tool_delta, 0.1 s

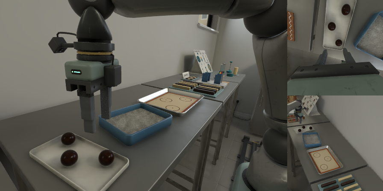R -87 148 291, 0 100 0, 26 0 97, 52. Base. Camera 1183, 1 30 95, 100 -4 0

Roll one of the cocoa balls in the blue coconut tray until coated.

R499506511500500482500 B500500500
